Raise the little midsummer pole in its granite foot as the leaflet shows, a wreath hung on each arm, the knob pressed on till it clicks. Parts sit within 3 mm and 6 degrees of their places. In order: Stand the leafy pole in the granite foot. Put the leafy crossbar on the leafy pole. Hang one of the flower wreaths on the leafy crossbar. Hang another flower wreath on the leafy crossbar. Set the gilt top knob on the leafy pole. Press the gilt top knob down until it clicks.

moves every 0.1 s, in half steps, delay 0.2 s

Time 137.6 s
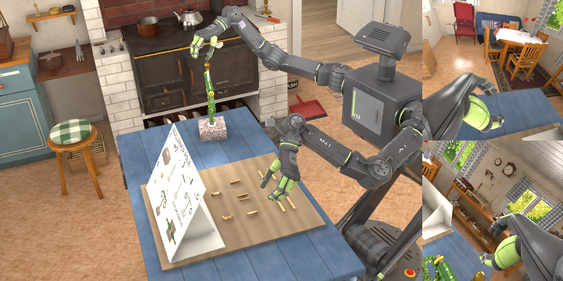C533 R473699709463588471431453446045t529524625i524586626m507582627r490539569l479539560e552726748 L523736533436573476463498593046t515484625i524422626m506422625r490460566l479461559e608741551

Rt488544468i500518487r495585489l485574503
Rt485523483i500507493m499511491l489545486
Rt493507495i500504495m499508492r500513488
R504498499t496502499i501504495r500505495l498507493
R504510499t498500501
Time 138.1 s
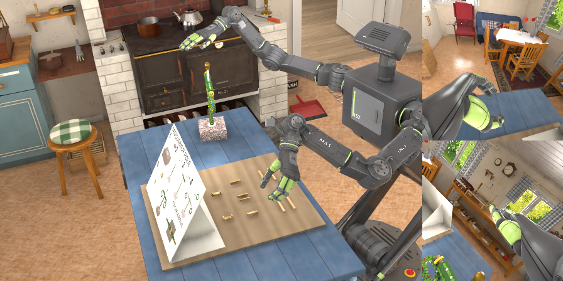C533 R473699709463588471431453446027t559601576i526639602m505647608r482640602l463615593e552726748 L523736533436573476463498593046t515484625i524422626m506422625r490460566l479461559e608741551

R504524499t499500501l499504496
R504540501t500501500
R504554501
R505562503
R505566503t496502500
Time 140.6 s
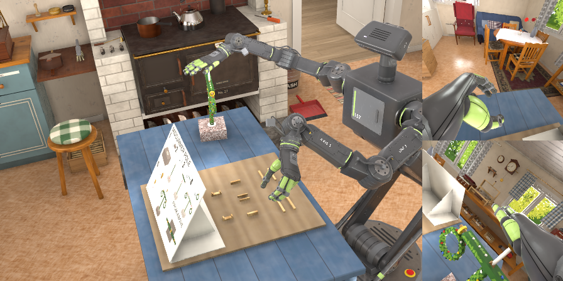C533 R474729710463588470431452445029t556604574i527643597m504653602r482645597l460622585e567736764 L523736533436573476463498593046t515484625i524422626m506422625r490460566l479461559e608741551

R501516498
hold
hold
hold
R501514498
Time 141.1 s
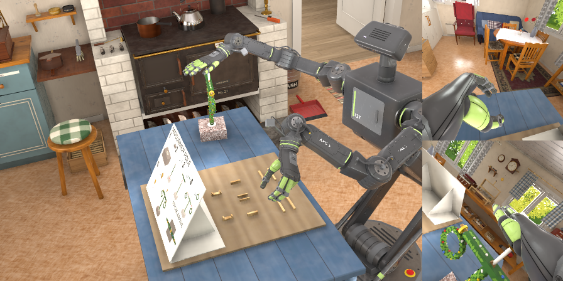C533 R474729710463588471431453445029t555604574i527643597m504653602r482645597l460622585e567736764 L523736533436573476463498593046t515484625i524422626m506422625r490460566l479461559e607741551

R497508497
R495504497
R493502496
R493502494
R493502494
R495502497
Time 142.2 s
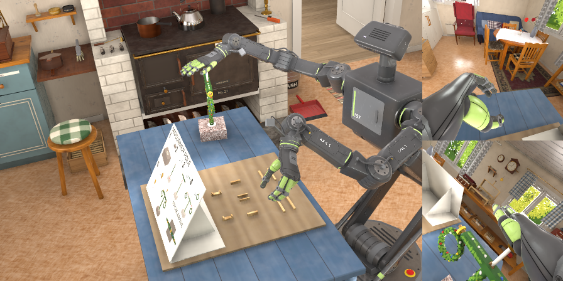C533 R471729710463588471431453445029t555604574i527643597m504653602r482645597l460622585e564737761 L523736533436573476463498593046t515484625i524422626m506422625r490460566l479461559e608741551

R501502498
R500500500
R501488498
R502472499
R505450503
R512434509
R530436529
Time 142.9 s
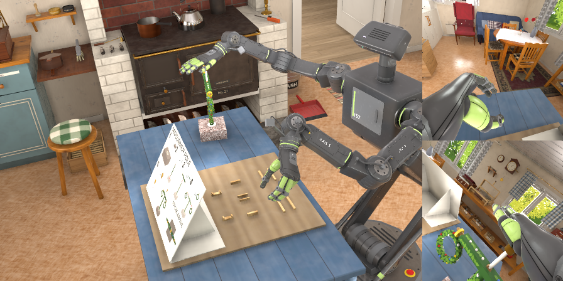C533 R471725710463588470431453445029t555604574i527643597m504653602r482645597l460622585e562737760 L523736533436573476463498593046t515484625i524422626m506422625r490460566l479461559e608741551

R545448549
R553464564
R556476569
R553480564
R549482556
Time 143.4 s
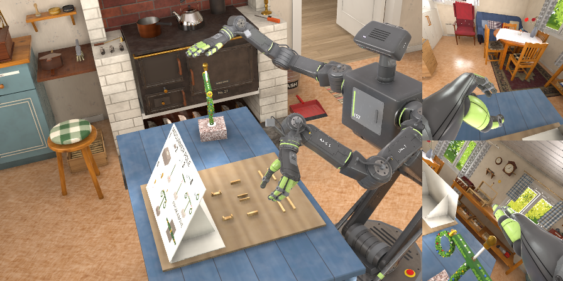C533 R480712721463588470431452446029t555604574i527643597m504653602r482645597l460622585e564733762 L523736533436573476463498593046t515484625i524422626m506422625r490460566l479461559e608741551

R538486543
R529490530
R517494515
hold
hold
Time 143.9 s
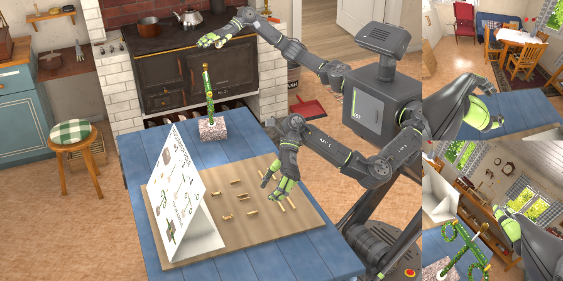C533 R490709734463588471431452445029t555604574i527643597m504653602r482645597l460622585e576730770 L523736533436573476463498593046t515484625i524422626m506422625r490460566l479461559e608741551

Rt501500500
Rt511492504i499496505m501498502r500498502
Rt523467520i499487513m501487511r501479515l500492507
Rt514438538i497472523m502473519r504428519l505462519
Rt479415544i498470520m502462518r507403485l515427502
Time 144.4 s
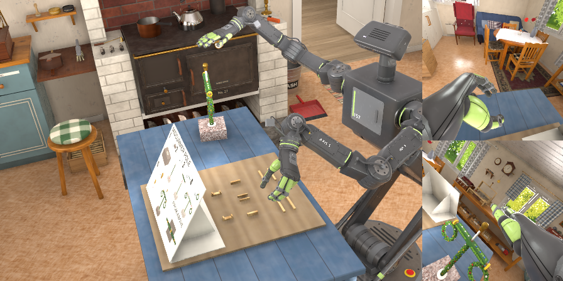C533 R490709734463588470431453445032t561600577i527641600m504651604r482643599l460622586e576730770 L523736533436573476463498593046t515484625i524422626m506422625r490460566l479461559e608741551

Rt441415530i498480512m501470512r506425455l517429469
Rt450444512i499488506m500481505r504468451l505458459
Rt467472499l506490471
Rt489490497l504500493
R502498501500502500500t493506500i500491502m500493500l502500496
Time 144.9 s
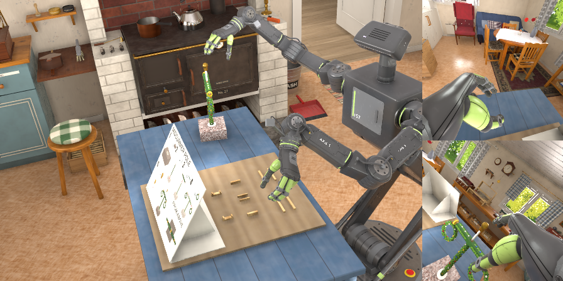C533 R490709734463588470431453445096t524494625i524608623m506608626r490540570l476539566e576730770 L523736533436573476463498593046t515484625i524422626m506422625r490460566l479461559e608741551

R500504506495504497500t497515500i500485501m500487499
R497510512489508495500t498515501i500486501
R495514517483512493500t499512500i500490500m500488500
R494518521481514493500t500513500i500489500m500487500
R494520523479516492500t500512500i500490500m500488501
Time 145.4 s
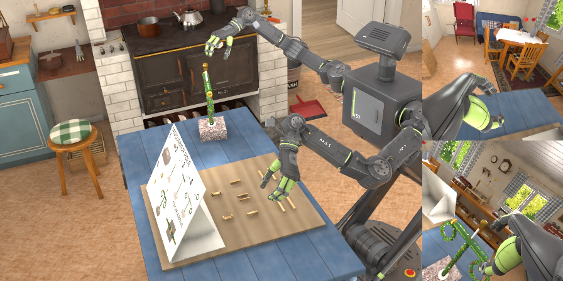C533 R489711736464587467427452451074t515504624i524591626m506595625r490540566l479539559e578729771 L523736533436573476463498593046t515484625i524422626m506422625r490460566l479461559e608741551

R492520521479516492500t500510500i500490500m500488500
R492520521479516492500t500502500i500496500m500495500
R492520521479516492500t500502500i500495500m500494500
R492520521479516492500m500498500
R494520521480516491500t501513498i500492499m500493499r500501498l500501499
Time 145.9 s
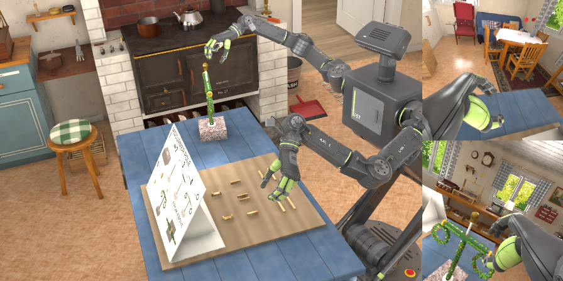C533 R486717741465583456418450472046t515517624i524578626m506578625r490540566l479539559e587726775 L523736533436573476463498593046t515484625i524422626m506422625r490460566l479461559e608741551

R494520521480514491500t500505499i500496499m500497499r500501500l500501500
R492520521479514492500t500499500i500501500m500499500r500500501l500500501
R492520521479516492500
R494520521479516492500
R495520519479516492500
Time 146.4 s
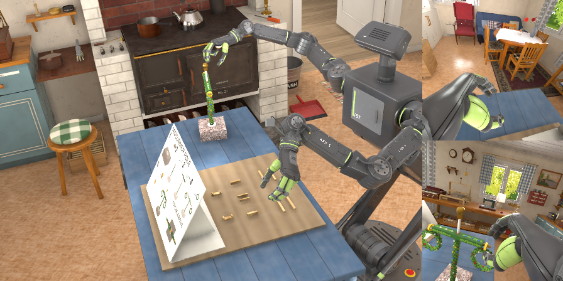C533 R484723747464576445412454494036t515522624i524573625m506573625r490540566l478539560e592725776 L523736533436573476463498593046t515484625i524422626m506422625r490460566l479461559e608741551

R494520521482516491500
R493522519482514491500
R492520521479514492500
R492520521479516492500
R495518519481516493500
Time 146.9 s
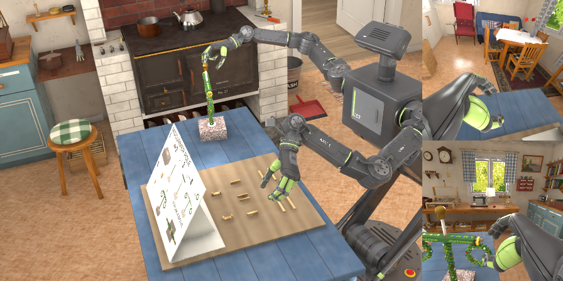C533 R481729752462567437409462514039t515520624i524574626m506574625r490540566l478539560e594724777 L523736533436573476463498593046t515484625i524422626m506422625r490460566l479461559e608741551

R496516515483512493500
R497510512489508495500
R501504504495504497500
R502500501
hold
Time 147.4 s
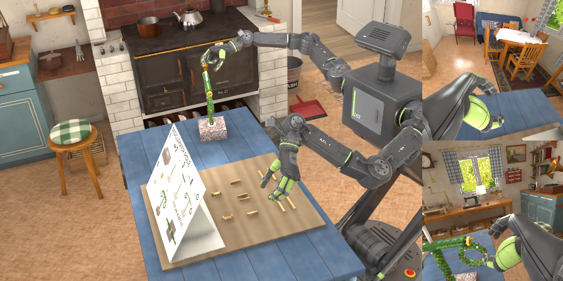C533 R479733757458560431409471530039t515520624i524574626m506574625r490540566l478539560e595725777 L523736533436573476463498593046t515484625i524422626m506422625r490460566l479461559e608741551

hold
R498502491t500504500i500494500m500495500
R494510484499502502500
R488516476t500504500i500494500m500495500
R486516474t500504500i500497500m500497500
R487518472t500499500m501500500
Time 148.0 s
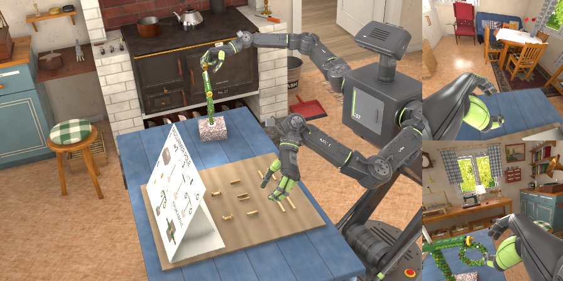C533 R478735755458560431409471530033t515522624i524570626m506570625r490540566l478539560e594725777 L523736533436573476463498593046t515484625i524422626m506422625r490460566l479461559e608741551

R488516476t500506499i500495499m500497499r500500499l500500499
R492512481t500502500i500499500m500499500r499500500
R495508486t500506499i500497499m500497499r500500499
R498502491t500498500i500502500m500501500r500500501l501500500
Rt500499500m500501500
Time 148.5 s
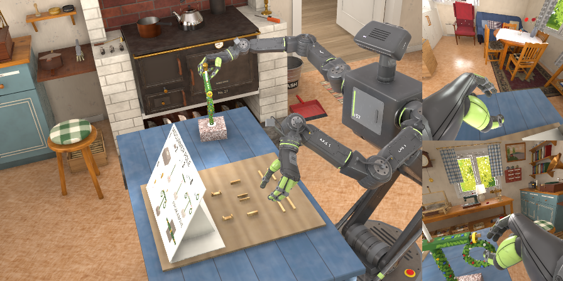C533 R474740749458559431409471531023t515527624i524565625m506566625r490540566l478539559e591726776 L523736533436573476463498593046t515484625i524422626m506422625r490460566l479461559e608741551

Rt500498501m500501501
hold
hold
R504498499r500500499
R506498500t500506500i500496500m500495500
hold
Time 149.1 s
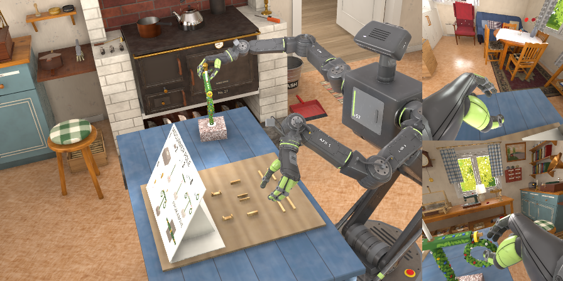C533 R473741748458559432409471531025t515527624i524566625m506567625r490540567l479539559e591726776 L523736533436573476463498593046t515484625i524422626m506422625r490460566l479461559e608741551

Ri500496500m500495500
Rt500505500i500496500m500495500
Rt500504500i500496500m500495500
Rt500504500i500496500m500494500
Rt500500499i500495500m500499499
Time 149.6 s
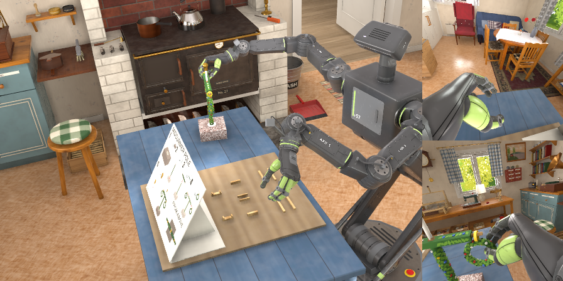C533 R473741748458559432409471531012t515534625i524561625m506560626r490540566l479539559e591726776 L523736533436573476463498593046t515484625i524422626m506422625r490460566l479461559e608741551

Rt500503499i500499500m500498499
Rt500508498i499499499m500497498r500500499l500500499
Rt501510498i499499499m500496499r500500497l500500497
Ri499497499
Rm499495498r500500497l501500497
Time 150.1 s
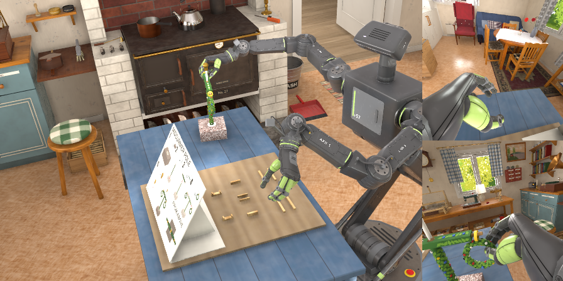C533 R473741748458559432409471531009t515535625i523559625m507558626r490540565l479539559e591726776 L523736533436573476463498593046t515484625i524422626m506422625r490460566l479461559e608741551

Rt500507498r500500497
Rl500501498
Rr500500497l500500498
hold
R502496499501500504500r500501498l500501498
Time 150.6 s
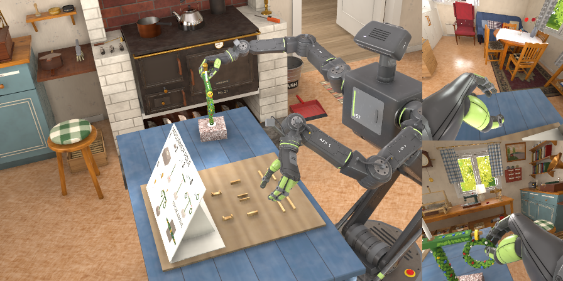C533 R473741748458559432409471531008t515535625i523559626m506558626r490540561l479540555e591726776 L523736533436573476463498593046t515484625i524422626m506422625r490460566l479461559e608741551

R504496499502498507500
R504496501504498507500
R503496503504498507500r499501499
R504496501502498507500
R504496501504498507500
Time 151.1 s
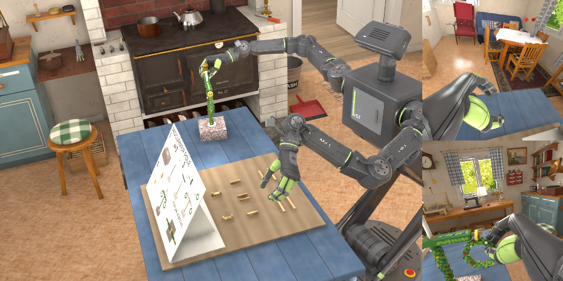C533 R473741749456559432410466529008t515535625i523559626m506558626r490541558l479541553e591727776 L523736533436573476463498593046t515484625i524422626m506422625r490460566l479461559e608741551

R504496501504498507500
R504496501502498507500
R504496499501498504500
hold
hold
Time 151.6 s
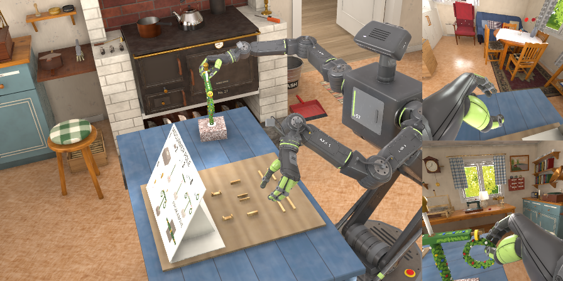C533 R474741749453558433412460527008t515535625i523559626m506558626r490541558l478541552e592728777 L523736533436573476463498593046t515484625i524422626m506422625r490460566l479461559e608741551

hold
hold
hold
Rt499505498i500497499m500497499r500501499
Rt500502500i500499500m500499500r500501500
Rt500499500i500501500m500501500r500499500
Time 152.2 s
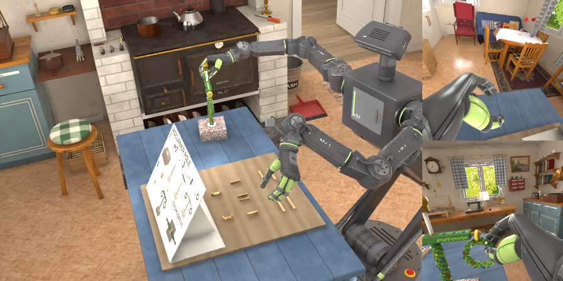C533 R474741749454558433412460526009t515535625i523559626m506558626r490541558l478541552e592729777 L523736533436573476463498593046t515484625i524422626m506422625r490460566l479461559e608741551

Rt500497500i500504500m500503500r500499500
Rt500495500i500506500m500505500
Rt500490500i500508500m500509500r500500503l500499503
Rt500493500r500499504l500499504
Ri500503500l500499503
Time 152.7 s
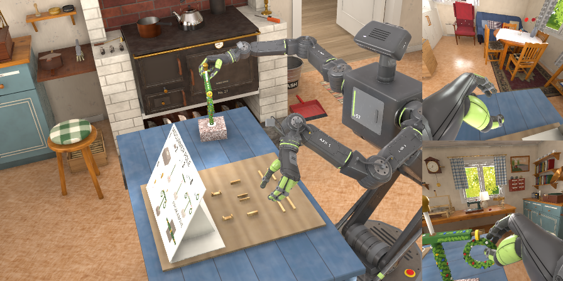C533 R474741749454558433412460526018t515531625i523564626m506563626r490541558l478541552e592729777 L523736533436573476463498593046t515484625i524422626m506422625r490460566l479461559e608741551

Rr500500502l500500502
Rr500500502l500500502
R504496501m500500499r500500502
R510488509r500500502l501500502
R518480519r500500502
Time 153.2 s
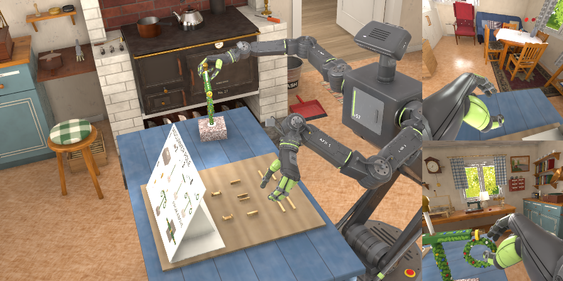C533 R474741749454558433412460526029t515525625i523568626m506569626r490540563l478540557e592729777 L523736533436573476463498593046t515484625i524422626m506422625r490460566l479461559e608741551

R525470531r500500502
R531462539t500495500i500505500m500505500l500500501
R532458542t500489500i500511500m500511500r500500501
R532460542
R526466534
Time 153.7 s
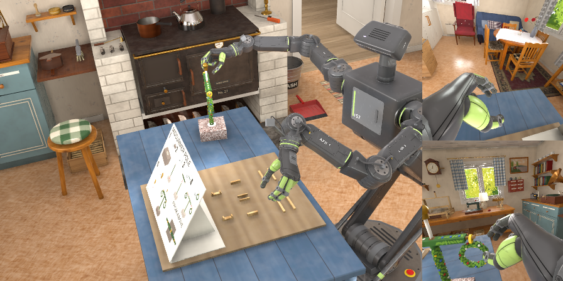C533 R479734756453558433412460526034t515523625i523571626m506571625r490540566l478540559e596728778 L523736533436573476463498593046t515484625i524422626m506422625r490460566l479461559e608741551

R521474524
R511484511
hold
hold
hold
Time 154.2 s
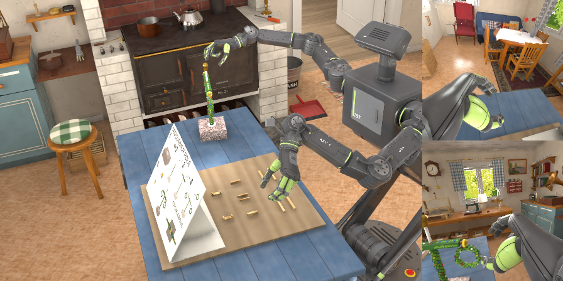C533 R484728763454558433412460526050t515514625i523579626m506579625r490540566l478540559e600727779 L523736533436573476463498593046t515484625i524422626m506422625r490460566l479461559e608741551

hold
hold
hold
hold
hold
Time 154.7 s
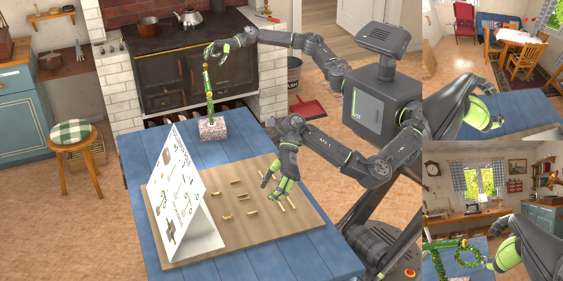C533 R483728763454558433412460526050t515514625i523579626m506579625r490540566l478540559e600727779 L523736533436573476463498593046t515484625i524422626m506422625r490460566l479461559e608741551

hold
hold
hold
hold
hold
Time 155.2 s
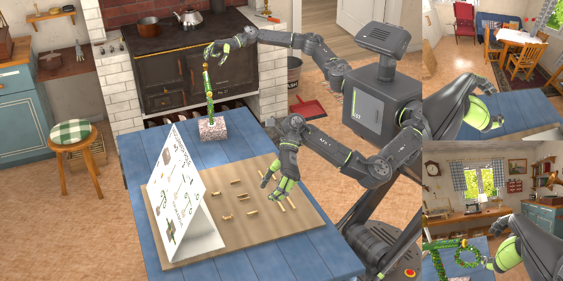C533 R483728763454558433412460526050t515514625i523579626m506579625r490540566l478540559e600727779 L523736533436573476463498593046t515484625i524422626m506422625r490460566l479461559e608741551

done
